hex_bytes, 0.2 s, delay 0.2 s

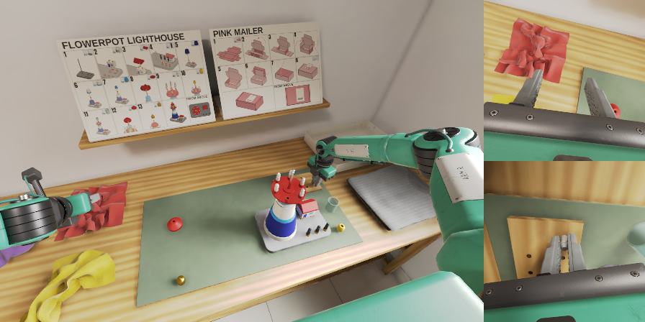R 331 730 619, 0 100 0, 49 0 -87, 11. L -456 504 359, -25 67 70, 94 0 34, 61. Base. Head -15 44. Camera 1551, 0 69 72, 100 0 0

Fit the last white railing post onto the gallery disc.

7428C9635800800800FFF800800800800800800725800800800800800
